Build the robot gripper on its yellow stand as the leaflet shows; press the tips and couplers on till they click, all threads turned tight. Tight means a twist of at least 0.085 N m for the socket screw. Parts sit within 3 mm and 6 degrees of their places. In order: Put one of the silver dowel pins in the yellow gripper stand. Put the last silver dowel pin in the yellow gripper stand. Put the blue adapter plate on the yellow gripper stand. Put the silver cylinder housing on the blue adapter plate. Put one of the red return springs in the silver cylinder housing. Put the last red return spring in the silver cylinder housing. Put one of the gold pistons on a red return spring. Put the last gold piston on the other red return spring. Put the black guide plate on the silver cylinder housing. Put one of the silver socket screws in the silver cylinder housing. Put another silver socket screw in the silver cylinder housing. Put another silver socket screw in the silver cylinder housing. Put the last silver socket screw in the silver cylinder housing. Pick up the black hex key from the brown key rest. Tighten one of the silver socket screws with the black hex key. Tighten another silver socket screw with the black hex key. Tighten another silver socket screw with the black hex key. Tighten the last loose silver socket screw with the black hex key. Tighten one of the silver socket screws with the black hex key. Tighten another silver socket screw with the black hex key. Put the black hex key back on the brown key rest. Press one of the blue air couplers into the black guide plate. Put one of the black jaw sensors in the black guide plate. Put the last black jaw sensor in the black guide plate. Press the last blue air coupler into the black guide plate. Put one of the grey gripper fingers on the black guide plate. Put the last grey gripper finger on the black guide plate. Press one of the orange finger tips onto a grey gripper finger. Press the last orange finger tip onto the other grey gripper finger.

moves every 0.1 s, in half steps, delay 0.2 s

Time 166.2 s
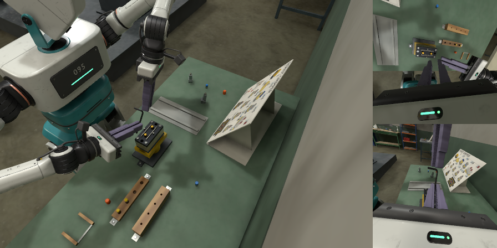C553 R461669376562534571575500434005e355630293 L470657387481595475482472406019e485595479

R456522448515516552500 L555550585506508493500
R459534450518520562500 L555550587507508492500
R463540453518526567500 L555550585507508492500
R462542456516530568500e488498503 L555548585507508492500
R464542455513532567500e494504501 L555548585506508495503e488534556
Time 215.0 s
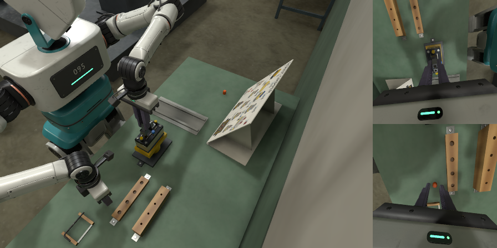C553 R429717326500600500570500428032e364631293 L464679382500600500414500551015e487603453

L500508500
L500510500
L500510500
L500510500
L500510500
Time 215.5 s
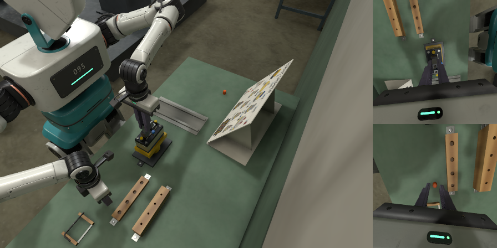C553 R429717326500600500570500428032e364631293 L464682382499600499414500551015e488605453

L500510500
L500508500
L500508500
hold
hold
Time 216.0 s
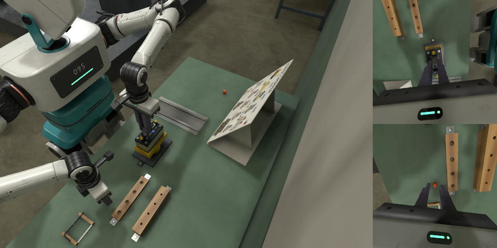C553 R429717326500600500570500428032e364631293 L464685382499600499414500551015e488606453

R500514500
R500528500
R500534500
R500532500
R498518501
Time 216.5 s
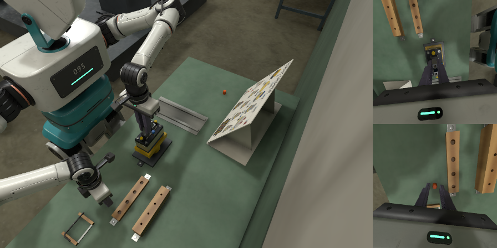C553 R429721326500600500570500428032e365632293 L464685382499600499414500551015e488606453

R500506500
hold
R500500500500500500477 L500500500500500500510
L500500500500500500508
hold
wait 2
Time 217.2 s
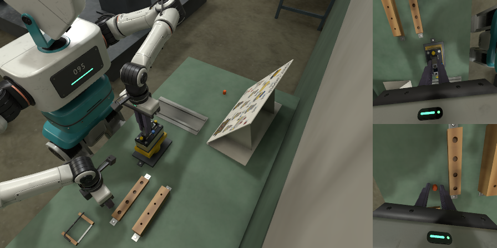C553 R429724326500600500570500428032e366634293 L464685382499600499414500551015e488606453

hold
hold
hold
R501478502 L500478500
R504454505 L501454502
R510432517e509464505 L513436514
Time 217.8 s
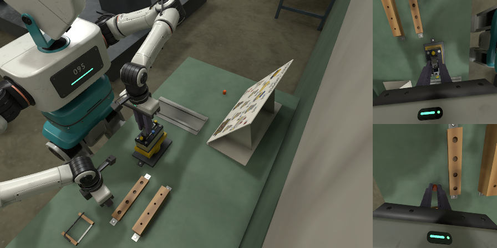C553 R429724326500600500570500428016e366634293 L464685382499600499414500551023e488606453

R520420533e528458509 L529434529500498500500
R530420550 L549466550500496500500
R537430560 L565504565500494500503
R542440567 L570528571502494499500e518522578
R546446571 L570534571502494499500e513522576
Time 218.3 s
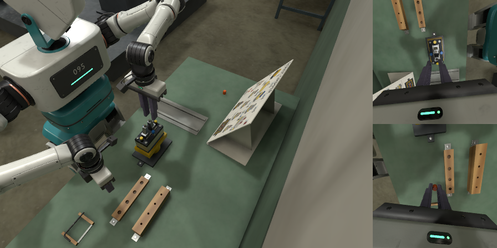C553 R434704335501600500570499428016e370625294 L472672390500600499413500549023e488602462

R546448576 L569534569502494499500
R546448576 L569534569500494500504
R545450574 L568536570500494500500
R547450573e565464549 L569534569502494499500
R547448573e563462555 L569534569502494499500
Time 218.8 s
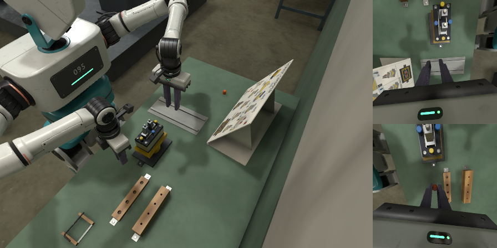C553 R447689355500600500570500428016e390616302 L491681409499600499410500544027e492610483

R546448576e560468558 L570534571502494499500
R546450576e554472561 L570534571502494499500
R543456570 L569534569502494499503
R535472557 L569534569502494499500
R525492539 L569534569502494499500e488518536
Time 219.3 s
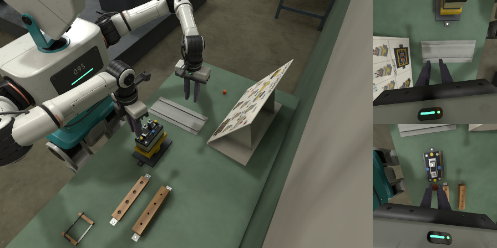C553 R459675375500600500570500428016e407607318 L510691428499600499408500539027e491618500

R514500520 L568534570500494500500
L569532567499494498504
L569534569501494497500
L569534569501494497500
L569534569502494499500
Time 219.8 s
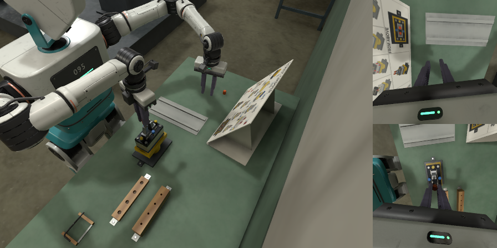C553 R464673382500600500570500428016e414605326 L529700447499600499406499534031e488625510

L569534569502494499500
L568538566501494497500e503510497
L562540562501494497500
L545542545
L527540525
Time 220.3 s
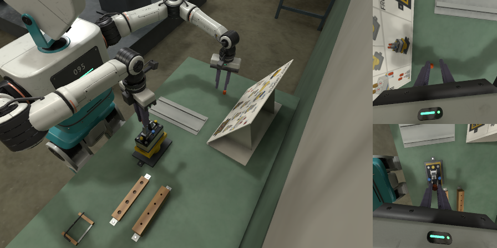C553 R464673382500600500570500428016e414605326 L548710466499600500404499528031e488630511

L511524510499498498500
L503508501
hold
hold
hold
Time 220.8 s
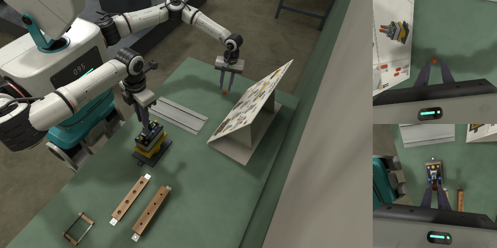C553 R464673382500600500570500428016e414605326 L553717471500600500404500527031e490633509

hold
R500502500
R500506500
R499510498498500501500
R499512498
R500512500
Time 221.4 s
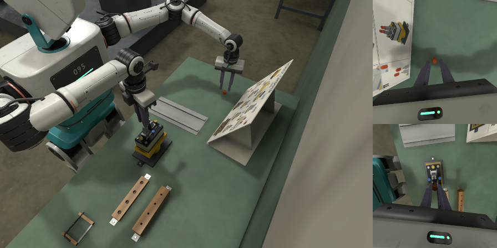C553 R464674382500600500570500428016e414605326 L553717471500600500404500527031e490633509

R502512499
R500512500
R500510500
R500510500
hold
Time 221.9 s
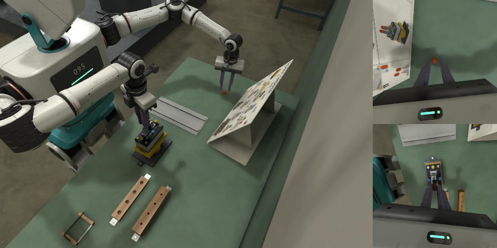C553 R464677382500600499570499428016e415607326 L553717471500600500404500527031e490633509

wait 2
R500510500
R500516500
R499520498
R499520498
hold
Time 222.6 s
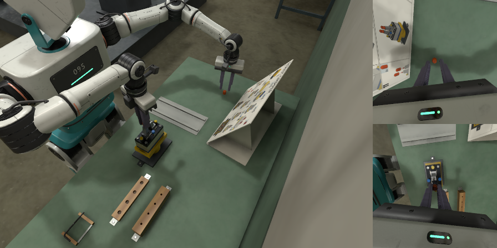C553 R464678382500600499570499428016e415607326 L553717471500600500404500527031e490633509

hold
R500506500
R500500500
hold
hold
L502514499
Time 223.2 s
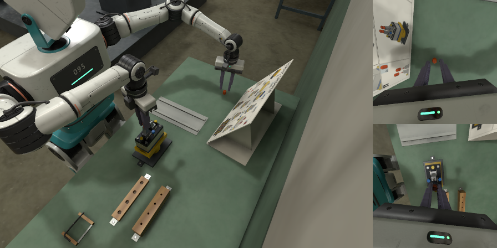C553 R464679382500600499570499428016e415608326 L553717471500600500404500527031e490633509

L502528499
L501534497
L499530498
L500518500
L501506502
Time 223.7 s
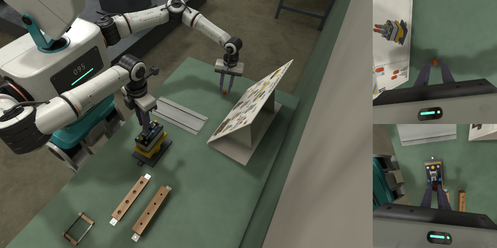C553 R464679382500600499570499428016e415608326 L553721471500600500404500527031e490634508

hold
R500500500500500500510 L500500500500500500477
R500500500500500500508
hold
hold
hold
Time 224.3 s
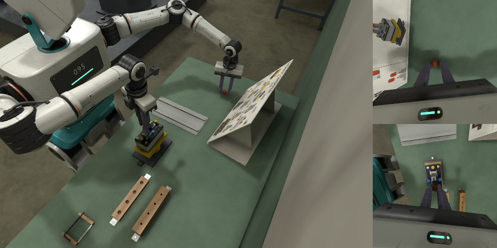C553 R464679382500600499570499428016e415608326 L553724471500600500404500527028e491635508

hold
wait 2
R498476496 L493478494
R493452490 L484456485
R470454463 L462446465
R445472433 L440448442
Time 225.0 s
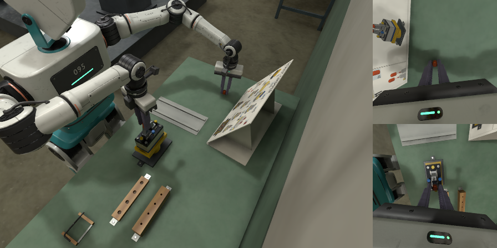C553 R464677382500600499570499428024e415607326 L552722470500600500404500527016e490635508

R433488416e421498429 L431452431e494474505
R429498414e414506429 L427458428
R427502415501500502500e411514435 L425460429
R429502414 L425460429
R429504414 L427460428
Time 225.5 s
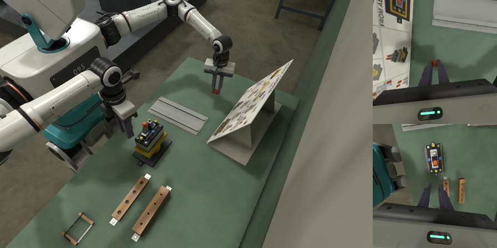C553 R450670365501600500570499428024e397605311 L537709456501600500404501527016e488628511

R429504414 L426460431
R429504414 L426460431
R431502417e401530475 L425460429e512468459
R444502431 L427460428
R459502449 L427460428
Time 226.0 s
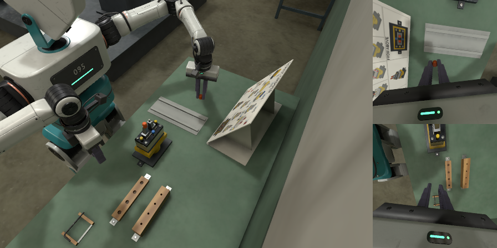C553 R431671342501600500570500428024e370613297 L517698436501600500404501527016e490623506

R478502472 L428460430
L428460430
L428460430e502462433
R500500500 L427460428e498460428
L427458428e495462427
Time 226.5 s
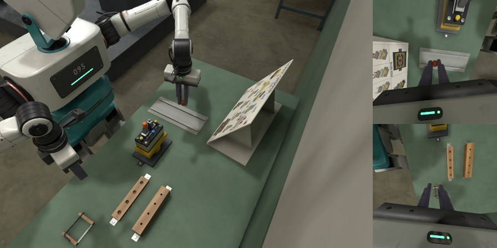C553 R421671330500600500570500428024e356618295 L497686417500600500404500527016e492614492

L428458430
L426462431
L429466432
L444480445
L460496461
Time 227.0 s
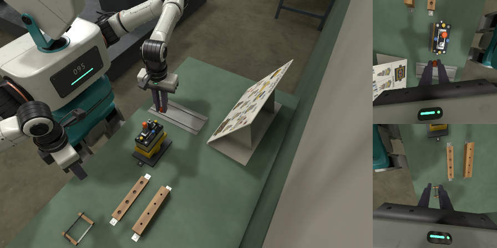C553 R421671330500600500570500428024e357618295 L477675397500600500404500527016e490604471

L480504481
L495502494
hold
hold
hold
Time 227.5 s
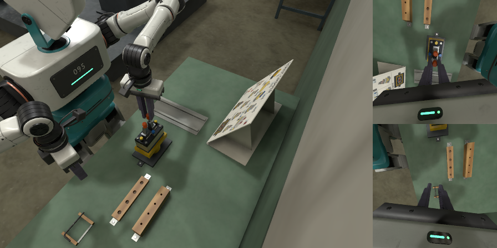C553 R421671330500600500570500428024e357618295 L467673388500600500404500527016e488601461

L500504500
L502508499502500499500
L502512499
L500512500
L500510500
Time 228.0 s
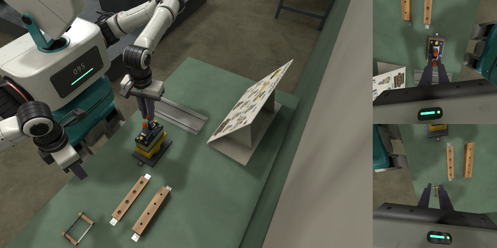C553 R421671330500600500570500428024e357618295 L468674388500600501404500527016e488602460

L500510500e497498499
L500510500
L500510500
hold
hold
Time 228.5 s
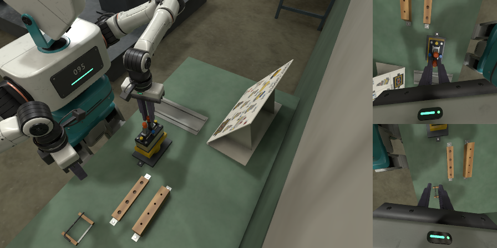C553 R421671330500600500570500428024e357618295 L468677388500600500404500527016e488602460

L500504500
hold
L500506500
L500510500
L500516500
L501520502
L501520502
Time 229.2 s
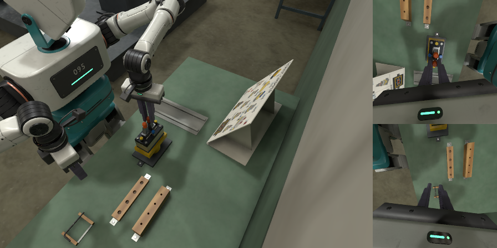C553 R421671330500600500570500428024e357618295 L467677388500600500404500527016e488602460

hold
hold
L501506502
L501500502
hold
hold
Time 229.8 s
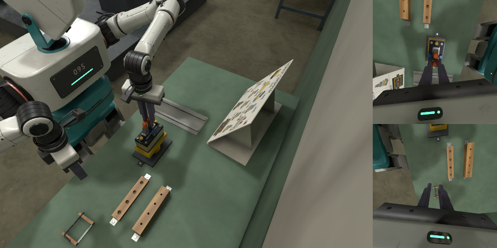C553 R421671330500600500570500428024e357618295 L468679388500600500404500527016e488603460

hold
L500500500500500500510
L500500500500500500508
hold
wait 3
L500488500
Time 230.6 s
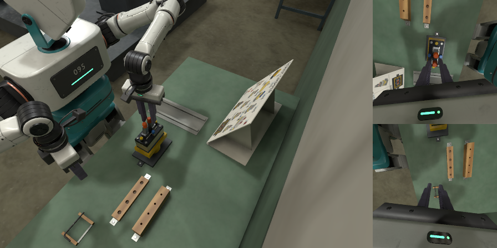C553 R421671330500600500570500428024e357618295 L468679388500600500404500527024e488603460

L500470500
L506460517500500500505
L516462548
L525474574500500500511
L529490588e507504591
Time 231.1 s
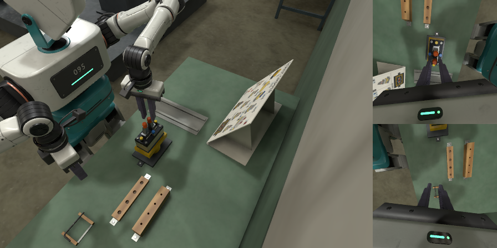C553 R421671330500600500570500428024e357618295 L468673390500600500404500527024e488601462

L529500592501500502506e502512596
L529504590
L529504590502500499506
L530504590
L525504579502500499503
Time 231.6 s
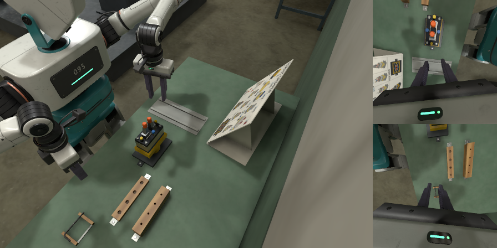C553 R421671330500600500570500428024e357618295 L475670412500600500404500527041e489604487

L519502560
L513500538
hold
hold
hold
